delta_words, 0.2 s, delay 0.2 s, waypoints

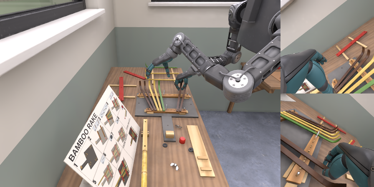R 291 622 1050, 0 100 1, -97 0 24, 9, tips 15 35 124, 24 59 125, 6 59 125, -10 43 56. L 104 430 873, 0 100 0, 100 0 -3, 96, tips 15 12 123, 21 -106 124, 4 -106 125, -13 -107 122. Base. Camera 650, 0 54 84, 100 0 0

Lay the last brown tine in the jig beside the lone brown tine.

R right 0 tipaway 0 open 6t500497500i500504500m500503500r500499500 L up 1 B500500500
